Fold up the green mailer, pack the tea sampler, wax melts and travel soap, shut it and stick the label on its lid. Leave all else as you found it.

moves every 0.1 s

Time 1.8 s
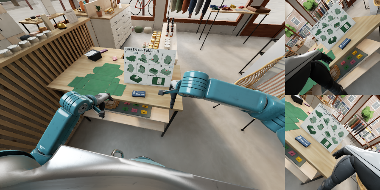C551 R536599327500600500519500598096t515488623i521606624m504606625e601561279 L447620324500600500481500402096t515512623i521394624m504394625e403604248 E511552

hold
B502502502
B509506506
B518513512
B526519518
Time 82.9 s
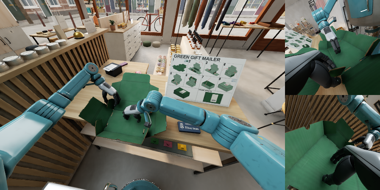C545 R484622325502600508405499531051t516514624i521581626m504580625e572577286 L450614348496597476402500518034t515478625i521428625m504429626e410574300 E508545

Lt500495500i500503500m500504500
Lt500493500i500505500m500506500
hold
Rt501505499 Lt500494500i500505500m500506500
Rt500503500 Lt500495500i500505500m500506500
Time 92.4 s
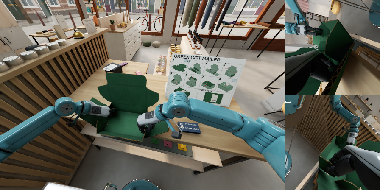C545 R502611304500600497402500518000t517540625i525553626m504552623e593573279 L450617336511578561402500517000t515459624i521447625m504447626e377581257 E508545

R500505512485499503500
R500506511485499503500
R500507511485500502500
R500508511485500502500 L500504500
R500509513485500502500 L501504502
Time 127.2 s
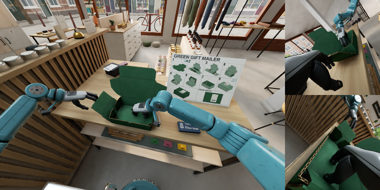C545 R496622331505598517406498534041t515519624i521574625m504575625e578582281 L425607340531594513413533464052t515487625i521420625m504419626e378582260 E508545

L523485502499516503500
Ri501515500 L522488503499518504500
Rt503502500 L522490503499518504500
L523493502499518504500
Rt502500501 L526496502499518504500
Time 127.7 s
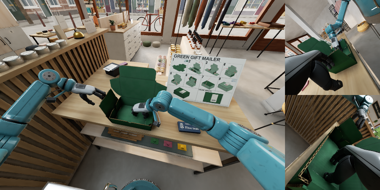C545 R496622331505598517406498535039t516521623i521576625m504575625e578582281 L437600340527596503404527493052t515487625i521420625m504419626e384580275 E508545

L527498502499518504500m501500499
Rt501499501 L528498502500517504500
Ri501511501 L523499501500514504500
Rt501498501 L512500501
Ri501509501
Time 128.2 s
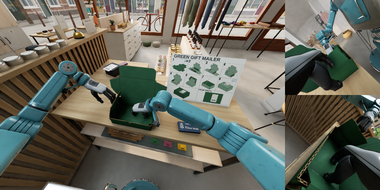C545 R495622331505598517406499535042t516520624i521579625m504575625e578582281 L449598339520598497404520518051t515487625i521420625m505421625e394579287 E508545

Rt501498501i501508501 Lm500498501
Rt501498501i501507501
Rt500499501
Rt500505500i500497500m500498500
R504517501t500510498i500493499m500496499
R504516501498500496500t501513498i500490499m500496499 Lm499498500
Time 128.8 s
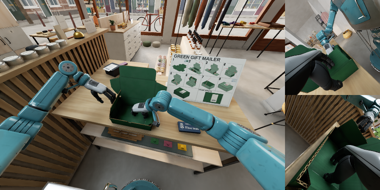C545 R495622331505598517406499535042t515520624i521580625m504573625e578582281 L449598339520598497404521517052t515487625i521420625m504420625e394579287 E508545

R504513501498500494500t501511498i500491499
R505511500498501492500t500503500m500500499
R506510500498501492500t499496501i500494500m500501500
Rt499493501i500495500m500502500
Rt500493501m500502501
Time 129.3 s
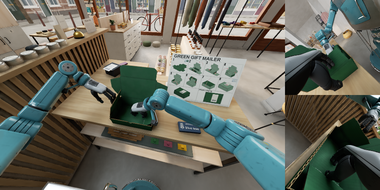C545 R495622331510598516406504535032t515528623i521577625m504572624e576580282 L449598339520598496404521517052t515487625i521420625m504419625e394579286 E508545

Rt500494501i500497501m500502501
Rt500495501i501499501 Lm501499501
hold
Ri500499500
Rt497483500i499500500
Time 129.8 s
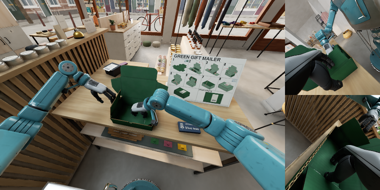C545 R495622331510598516406504535037t515523624i521576625m504574625e576580282 L449598339520598496404521517052t515487625i521420625m504419626e394579286 E508545

Rt496481502 Lm500499500
Rt495481501 Lm500499499
Rt496485500i501500501 L501501501
Rt495481497 Lm500500499
Rt495479496
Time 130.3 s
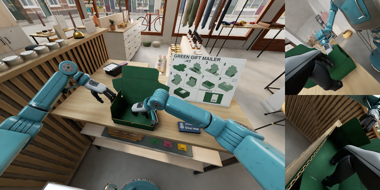C545 R495622331511598516406505535052t511505626i520570623m504574625e576580282 L449599339520598496404521517052t515487625i521420625m504419625e394579286 E508545

Rt496479494
hold
hold
Lm500500501
hold
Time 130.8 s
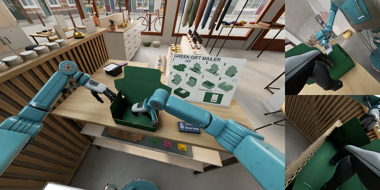C545 R495622331511598515406505535063t508492623i520566623m504574625e576580282 L449599339520598496404521517052t515487625i521420625m504419625e394579286 E508545

hold
hold
hold
Rt503516504
Rt504525505
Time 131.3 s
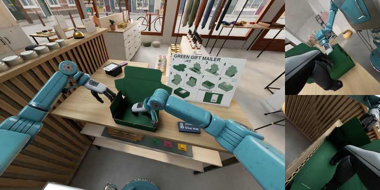C545 R496622331511598515406505535066t508490622i520566623m504574625e576580282 L449599339520598496404521517052t515487625i521420625m504419626e394579286 E508545

Rt505528505 Lm500501499
Rt504523502
Rt502505501
Rt498483498
Rt496466493 Lm499499500
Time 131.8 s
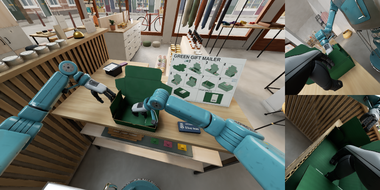C545 R496622331512598515406506535038t512517627i520567623m504574625e575580282 L449599339520598496404521517052t515487625i521420625m504421625e394579286 E508545

Rt497480498i500505502
Rt500503500i500504501 Lm500499500
Rt501513501m500503501
R504508499499500498500t502513502i500507502m500504501
Rt501505501i500507502m500504501 Lm500500501
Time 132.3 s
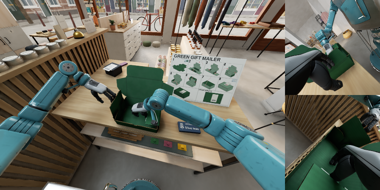C545 R496622331512598515406506535040t511514627i520564622m504574624e575580282 L449599339520598496404521517052t515487625i521420625m504420625e394579286 E508545

Rt501501501i500507502m500505501
Rt501490499i500519503m500514501
Rt503479497i501535502m500521501
Rt503473495i502543501m500531499
Rt502482496i502544497m500529497 Lm500499499
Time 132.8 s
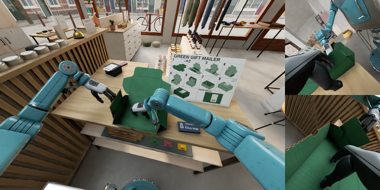C545 R496621331512598516406505535074t514497626i519578625m504594626e576580283 L449598339520598497404521517052t515487625i521420625m504420626e394579287 E508545

Ri503539494m500510499
Ri504531490m500497501
Ri505515493m500492502
Ri500492504m500492503
Ri498482507m501492502 Lm501500500
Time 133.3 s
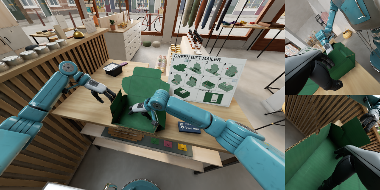C545 R496622331511598516406504535096t515488623i523617619m503605624e576580282 L449599339520598496404521517052t515487625i521420625m504419625e394579286 E508545

Rt500502501i498484506m501491503
Rt500503501i499490502m501491502
Rt500504501i500494501m502491502 Lm500500501
Rt500504501i500496500m502491502
Ri500496499m502491502
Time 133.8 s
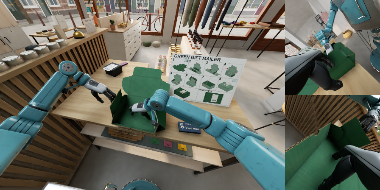C545 R495622331510598517406504535094t515492624i521601626m503601625e576580282 L449599339520598496404521517052t515487625i521420625m505419626e394579286 E508545

hold
Rt500501500i501497498
Lm499500500
hold
Ri501498501m501496501
L499500501m500500499
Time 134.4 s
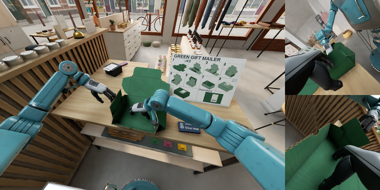C545 R495622331510598517406504535090t515494625i521600623m504598626e576580282 L449599339520598496404521517052t515487625i521420625m504420626e394579286 E508545

Ri500498502m501497501 L492498504
L483495507500499500500
L480487507
R503510500i501497501m501497500 L483478506
Ri501497501 L495475508500500501500
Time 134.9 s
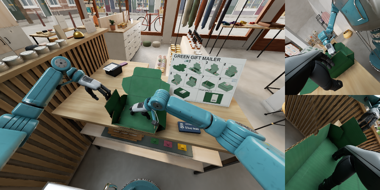C545 R496622331510598516406504535090t515494625i521600625m504598626e576580282 L442593341521598497404521517052t515487625i521420625m504420625e392575287 E508545

Rm501498500 L507477512500500503500
Ri501496502 L523487517501500506500
Rm500500499 L537497521501500508500
Rm500501500 L542510525498501509500
Rm499503500 L539519527494503510500
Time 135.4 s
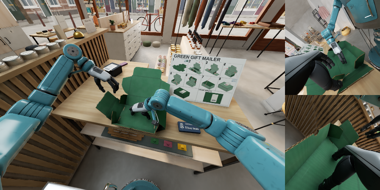C545 R496622331510598516406504535089t515494625i521600626m505597625e576580282 L454588350510599496402510517052t515487625i521420625m504420625e404570299 E508545

Rm499503500 L532524525491504509500
L525524522491504508500
L520523519491504507500
Ri501496500 L513515512494503504500
L505507506498501502500
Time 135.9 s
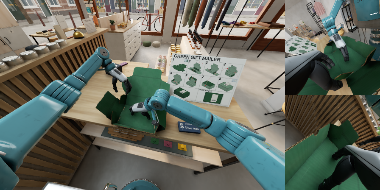C545 R495622331509598516406503535091t515494625i521600626m504600625e576580282 L467599359496598481403500524052t515487625i521420625m504420625e428560311 E508545

Ri501495500
hold
hold
hold
Ri502494502
L500500500
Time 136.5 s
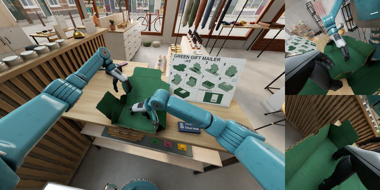C545 R495622331510598516406503535091t515494625i521600625m504600625e576580282 L467599360495598481403500523052t515487625i521420625m504420625e429559311 E508545

hold
hold
hold
Ri501494502 L500511499t500495500i500504500m500504501
L500520497i500505500
L500524496t500495500i500505500m500505500
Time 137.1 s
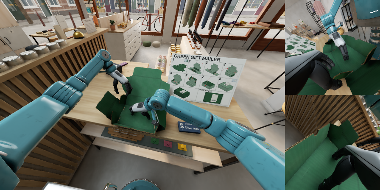C545 R495622331509598516406503535090t515494625i521600626m504600625e576580282 L467603359495598481403500523046t515484625i521423625m504422626e428562310 E508545

L500524496t500495500i500505500m500505500
Ri501494501 L500525496i500504500m500505500
L500522497i500502500m500501500
L500514498t501487497i500509498m500505498
Lt500497500i500502500m500502500
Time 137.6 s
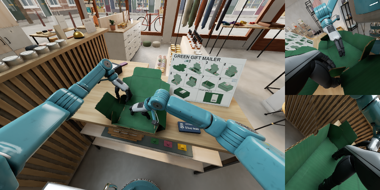C545 R495622331509598516406503535090t515494625i521600626m504600625e576580282 L467614356495598481403500523033t516477624i521429625m504428625e427568308 E508545

Lt500490498i500507499m500505499
Lt499505501i500496501m500499501
hold
L500501501t499499501i500503501m500504501
Lt500497500i500504500m500505500
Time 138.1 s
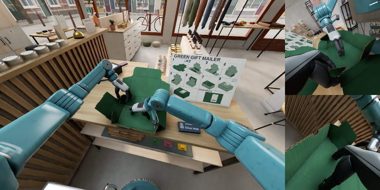C545 R495622331509598516406503535090t515494625i521600626m504600625e576580282 L467614356495598481403500523031t515476624i521430625m504430625e427568308 E508545

Ri502493501 Lt500495500i500505500m500505500
Lt500496500i500506500m500506500
Lt500496500m500505500
Li500506500m500505500
Lt500496500i500506500m500506500
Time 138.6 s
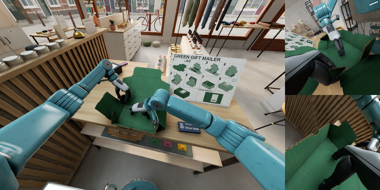C545 R495622331509598516406503535090t515494625i521600625m504600625e576580282 L467614356495598481403500523014t515469624i521440626m504439625e427568308 E508545

Ri501493501 Lt500496500i500506500m500505500
Lt500496500i500506500m500506500
Lt500496500i500507499m500506499
Lt500496500m500501499
Ri501493502 Lt500496499m500502499
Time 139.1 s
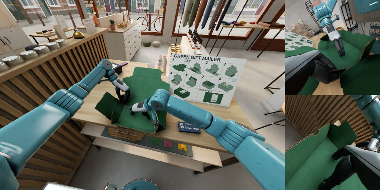C545 R495622331509598516406503535090t515494625i521600625m504600625e576580282 L467614356495598481403500523003t515465625i521449625m504445626e427568308 E508545

Lt501487495i499507496m501505497
Lt502480491i499512494m501509496
Lt502479491i499513493
Li499514494m500509496
Lm500509496
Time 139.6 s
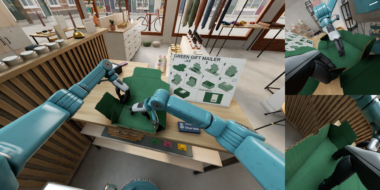C545 R495622331509598516406503535090t515494625i521600625m504600625e576580282 L467614356495598481403500523000t515462623i522450624m504445625e427568308 E508545

Lt503480492i496512494
Ri501492502 Li494511495
L499500501501500500500
L499501498506500499500
L498501494513500497500
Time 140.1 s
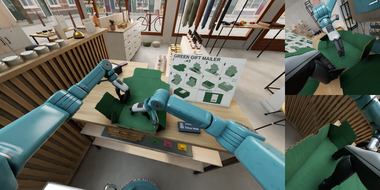C545 R495622331509598516406503535090t515494625i521600626m504600625e576580282 L467614356496598482403500523000t513462623i519450625m504446625e425570307 E508545

L498501491516500496500
L498501491517500496500e466519477
L499502491517500496500e469516477
L499503490516500496500e472515476
L499503490516500496500t507479492i501513494
